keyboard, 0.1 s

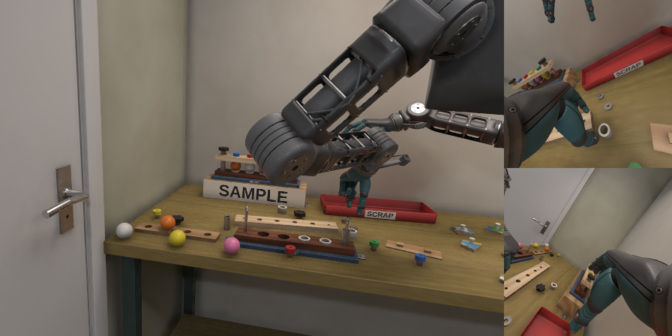R 376 166 1176, -49 87 0, -87 -49 2, 96, tips 15 -12 123, 21 106 124, 4 106 125, -13 107 122. L 313 308 948, 1 100 0, 18 0 -98, 27, tips 15 -17 124, 15 -76 125, 6 -43 74, -10 -40 66. Base. Camera 1263, 1 22 98, 100 -6 0

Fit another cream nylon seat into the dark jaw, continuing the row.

L> f5
